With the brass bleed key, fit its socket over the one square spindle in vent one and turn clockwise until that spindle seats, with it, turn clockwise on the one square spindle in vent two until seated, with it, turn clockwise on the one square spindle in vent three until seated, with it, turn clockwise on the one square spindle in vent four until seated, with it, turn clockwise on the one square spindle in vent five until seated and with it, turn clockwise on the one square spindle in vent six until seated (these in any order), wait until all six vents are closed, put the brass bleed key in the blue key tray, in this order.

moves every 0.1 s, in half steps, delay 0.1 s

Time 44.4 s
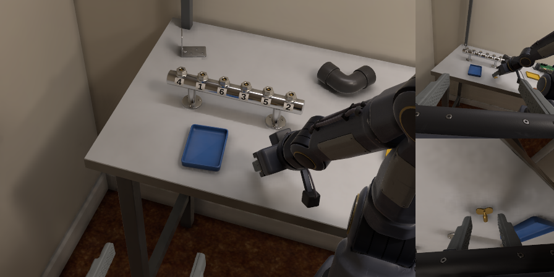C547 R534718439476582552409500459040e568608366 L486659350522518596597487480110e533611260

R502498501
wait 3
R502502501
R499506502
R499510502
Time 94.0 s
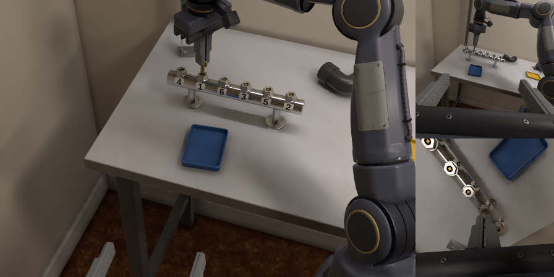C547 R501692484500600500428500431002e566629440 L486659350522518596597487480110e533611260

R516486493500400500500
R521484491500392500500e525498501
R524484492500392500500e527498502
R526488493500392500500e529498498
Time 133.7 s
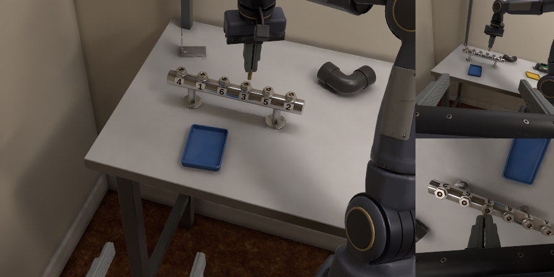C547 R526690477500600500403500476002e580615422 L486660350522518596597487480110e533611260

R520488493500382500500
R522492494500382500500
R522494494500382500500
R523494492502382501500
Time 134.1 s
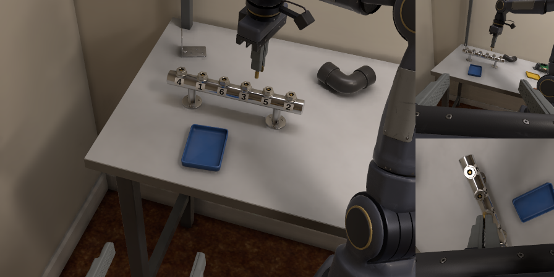C547 R529688476500600500452500412002e582614419 L486660350522518596597487480110e533611260

R521496491500382500500
R518496492500382500500
R517500496500380500500
R514502497502382501500
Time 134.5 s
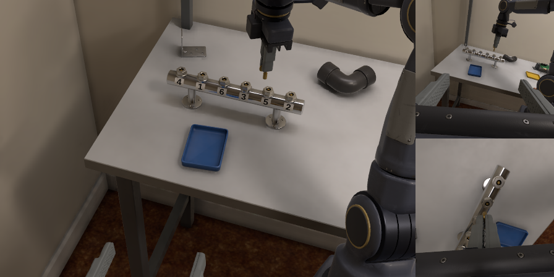C547 R533687474500600499533500406002e583613416 L486660350522518596597487480110e533611260

R510504495502384501500
R506504496500392500500
R503506497500398500500
R503506499500416500500
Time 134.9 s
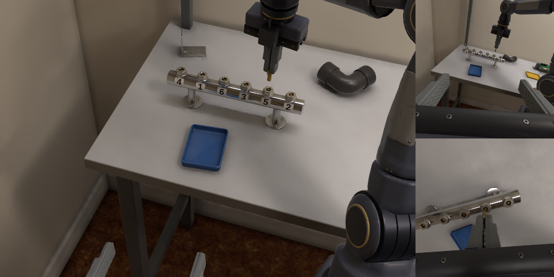C547 R535688474500600500591500460002e584612415 L486660350522518596597487480110e533611260

R503504499500434500500
R503502499500462500500
R501500498
hold
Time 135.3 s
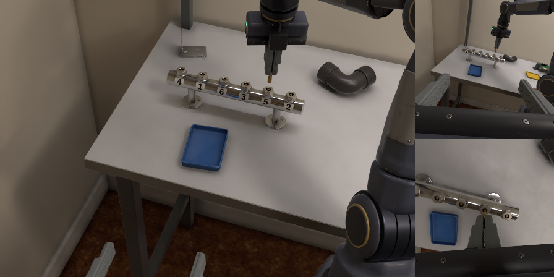C547 R535689474500600499600500506002e584612415 L486660350522518596597487480110e533611260

hold
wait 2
R503502497
R501506496
R501510496
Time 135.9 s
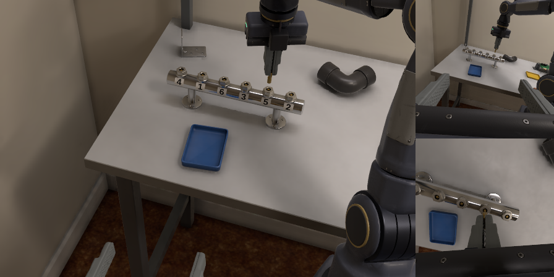C547 R535690474500600499600500507002e584612415 L486660350522518596597487480110e533611260

R501510496
R503510499
R503510499
R501510498
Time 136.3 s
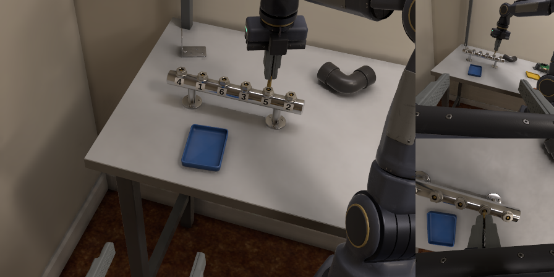C547 R535692473500600499600500507002e584613416 L486660350522518596597487480110e533611260

R501508498
R501506498
R503506499
hold
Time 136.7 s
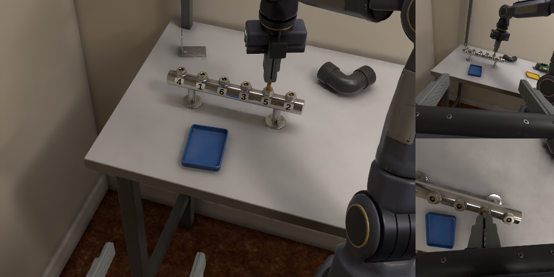C547 R535694473500600499600500507002e584613416 L486660350522518596597487480110e533611260

R501502498500502500500
R501500498500508500500
R501500498500514500500
R503500499502514501500
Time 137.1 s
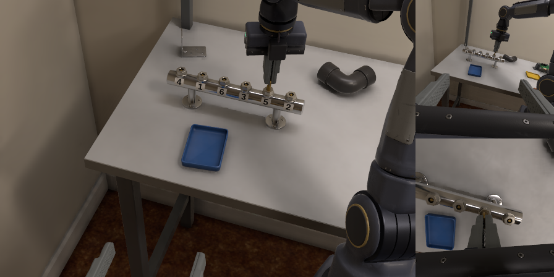C547 R535695473500600499600500504002e584613417 L486660350522518596597487480110e533611260

hold
hold
hold
R503500499500544500500
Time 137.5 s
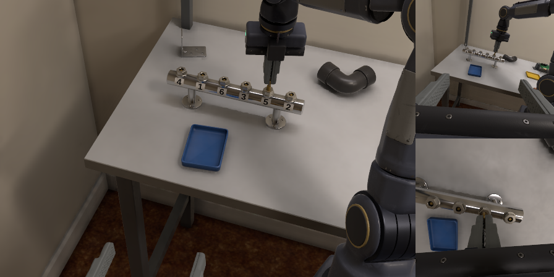C547 R535695473500600500600500498002e584613416 L486660350522518596597487480110e533611260

R503500499500586500500
R503500499500610500500
R501500498498610499500
R501500498498610499500
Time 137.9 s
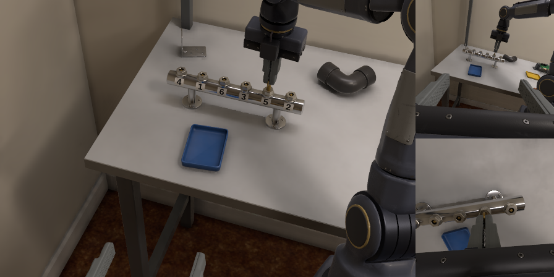C547 R535695473500600500588500452002e583613416 L486660350522518596597487480110e533611260

R501500498500610500500
R501500498500612500500
R503500499500610500500
R503500499498610499500
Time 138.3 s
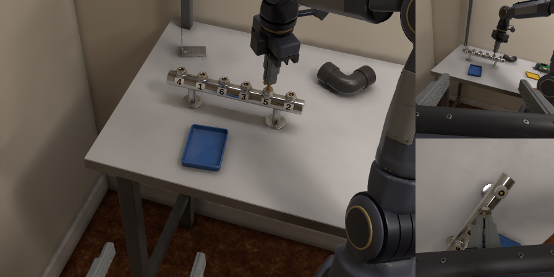C547 R535695473500600500529500404002e583613416 L486660350522518596597487480110e533611260

R503498499498610499500
R503498499500610500500
R501498498501608498500
R501498498501608498500
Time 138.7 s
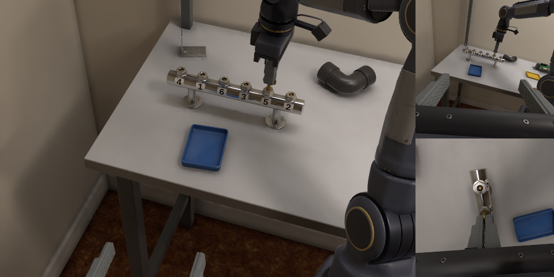C547 R535695473499600499453499412002e583613416 L486660350522518596597487480110e533611260

R503498499500610500500
R503498499499610502500
R503498499500612500500
R501498498498612499500
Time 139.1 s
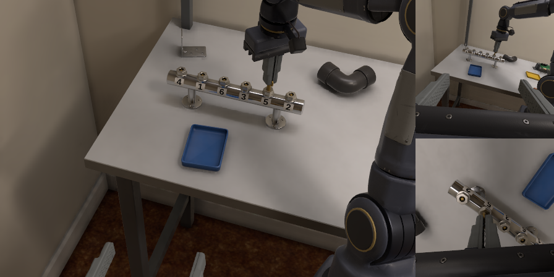C547 R535695473500600500405499468002e583612416 L486660350522518596597487480110e533611260

R501498498500612500500
R501498498500610500500
R503498499500610500500
R503498499500610500500
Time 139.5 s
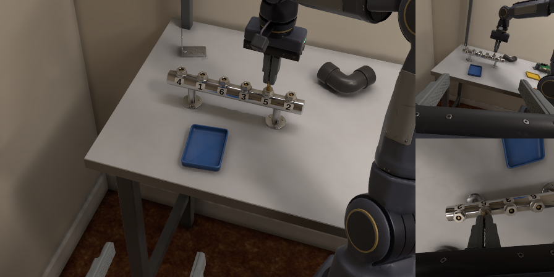C547 R535695473500600500411500545002e582612416 L486659350522518596597487480110e533611260

R503498499500612500500
R501498498500612500500
R501498498500612500500
R501498498501612498500
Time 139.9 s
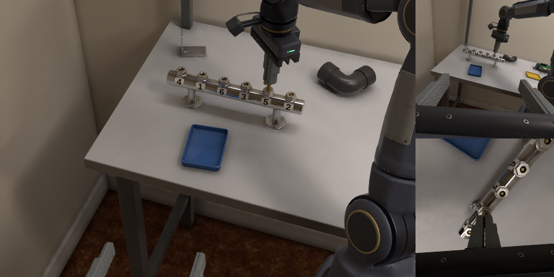C547 R535695473500600499467500594002e582612415 L486660350522518596597487480110e533611260

R503498499500610500500
R503498499500610500500
R503498499500602500500
R501498498500568500500
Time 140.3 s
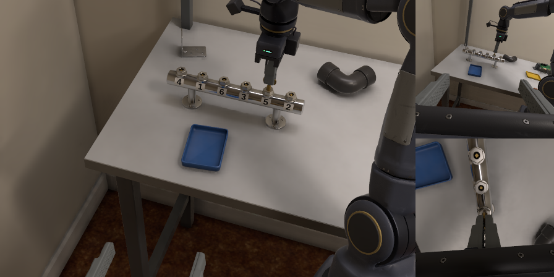C547 R535695473499600499543501590002e582612415 L486660350522518596597487480110e533611260

hold
hold
hold
R503498499500500500500
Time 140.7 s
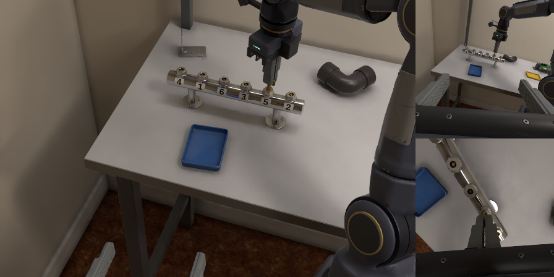C547 R535695473500600500568501573002e582612415 L486660350522518596597487480110e533611260

R503498499500500500532
hold
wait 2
R501498498
hold
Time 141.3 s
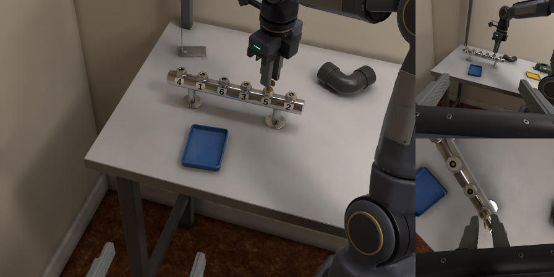C547 R535695473500600499568501573026e582612415 L486660350522518596597487480110e533611260

R501498498500492500500
R501500498500452500500
R501500498500410500500
R503498499502386501500
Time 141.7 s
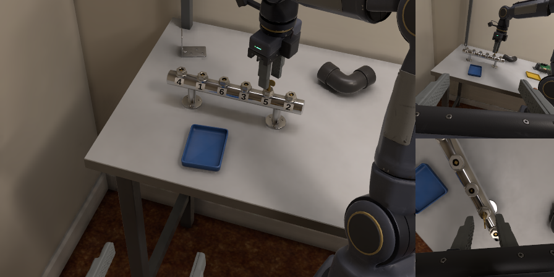C547 R535695473500600499558501582034e582612415 L486660350522518596597487480110e533611260

R503498499502380501500
R503498499500378500500
R501500498500380500500
R503498499500378500500
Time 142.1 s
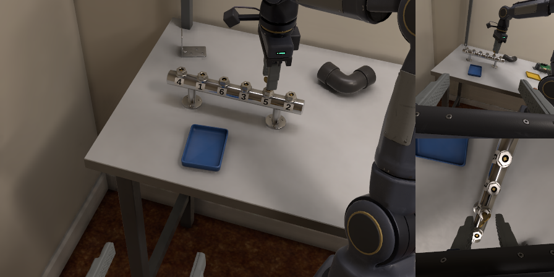C547 R535695473500600500480500598034e582612415 L486659350522518596597487480110e533611260

R503498499500380500500
R503498499500380500500
R501500498500380500500
R501500498500380500500
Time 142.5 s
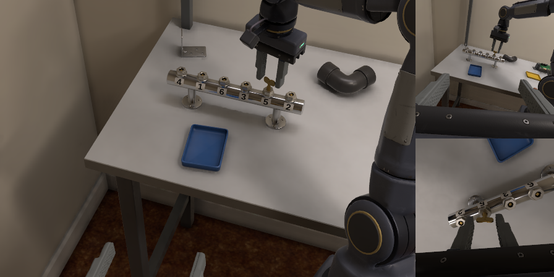C547 R535695473500600500413500549034e582612415 L486660350522518596597487480110e533611260

R501498498500378500500
R503498499500378500500
R503498499500380500500
R501500498500380500500
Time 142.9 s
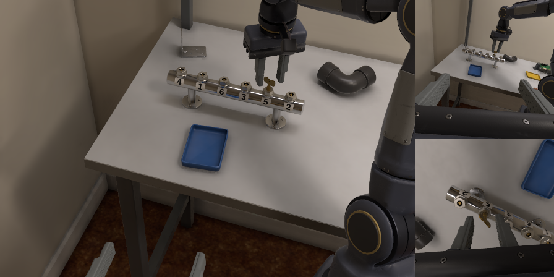C547 R535695473500600500406500466034e582612415 L486660350522518596597487480110e533611260

R501498498500380500500
R501498498500380500500
R503498499500380500500
R503500499500378500500
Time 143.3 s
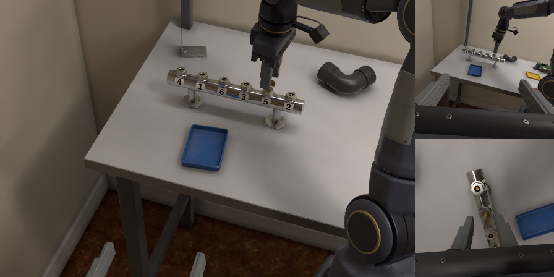C547 R535695473500600500463500407034e582612415 L486660350522518596597487480110e533611260

R503500499500378500500
R501498498499378502500
R501498498499378502500
R501498498502380501500
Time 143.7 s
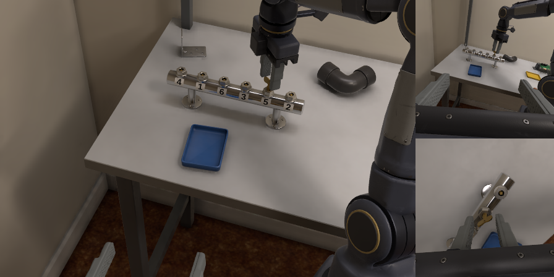C547 R535695473500600500546500411034e582612416 L486660350522518596597487480110e533611260

R501500498502378501500
R503498499500380500500
R503498499500380500500
R503498499502388501500
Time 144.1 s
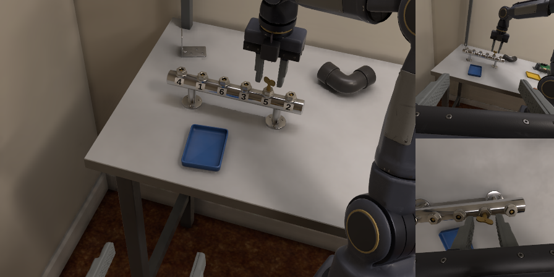C547 R535695473500600500597500477034e582612416 L486660350522518596597487480110e533611260

R501498498502404501466
R501498498500442500500
R501498498500478500500
hold
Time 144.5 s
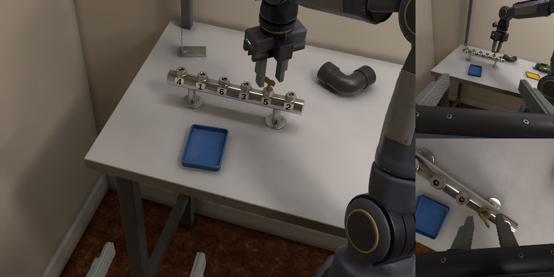C547 R535695473500600500591500541029e582612415 L486660350522518596597487480110e533611260

hold
hold
hold
hold
R503500499500546500500
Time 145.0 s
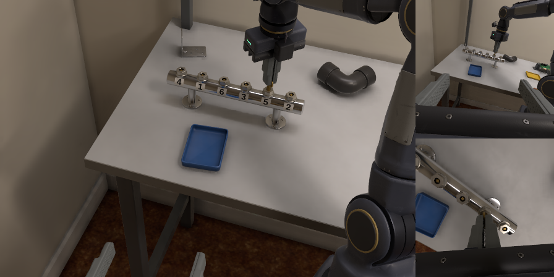C547 R535695473500600500591500542002e582612415 L486660350522518596597487480110e533611260

R503500499500592500500
R503500499500614500500
R503500499500614500500
R501500498500618500500
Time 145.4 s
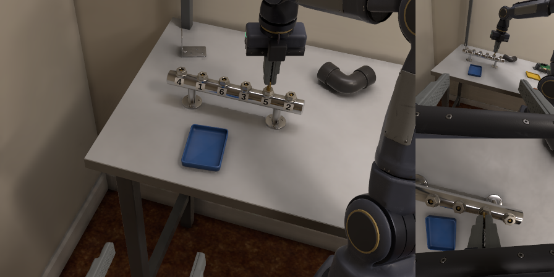C547 R535695473500600500600500493002e582612415 L486660350522518596597487480110e533611260

R501500498500618500500
R501498498500618500500
R503498499499618502500
R503498499499618502500
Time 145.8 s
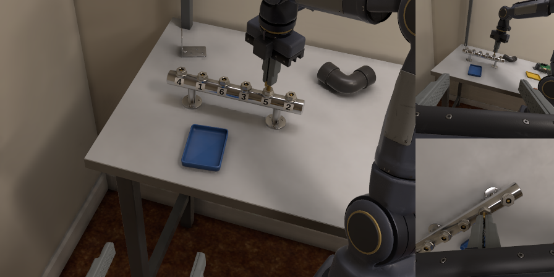C547 R535695473500600500562500422002e582612415 L486660350522518596597487480110e533611260

R501498498500616500500
R501498498500618500500
R501498498500620500500
R501498498499618502500
